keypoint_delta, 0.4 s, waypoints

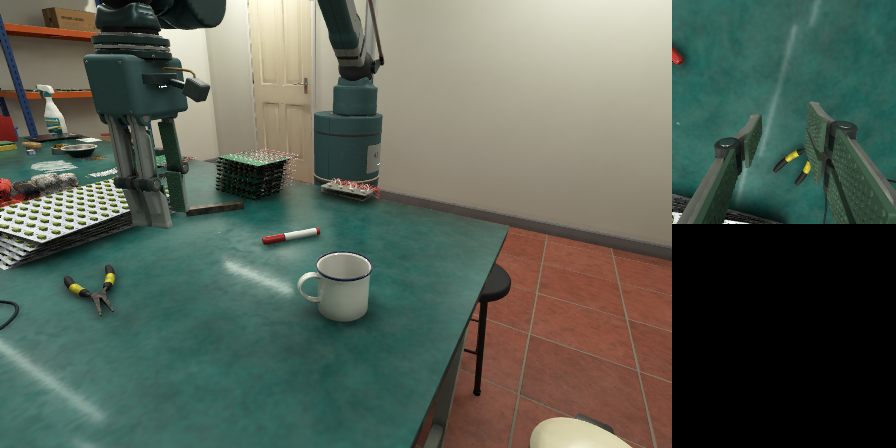R -264 191 511, 1 100 1, -22 1 -97, 54. Camera 346, 1 39 92, 100 -2 0

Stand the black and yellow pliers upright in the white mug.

R416555444525501483467499510
